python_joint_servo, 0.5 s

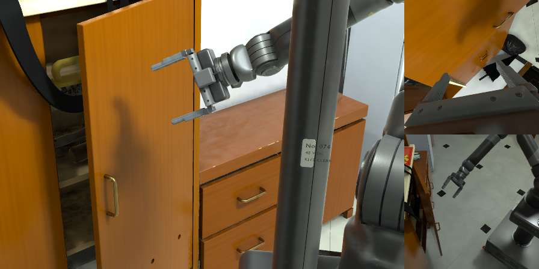R joints 22 53 58 113 59 22 -19, 527 398 905, -2 90 -43, -37 -40 -83, 110. Camera -658 201 1422, 89 9 -45, 11 -99 1
arm.servo_j([0.376, 0.928, 1.013, 1.969, 1.037, 0.389, -0.327])
arm.gripper.move(0.110)

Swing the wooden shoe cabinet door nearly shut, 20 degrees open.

finish()
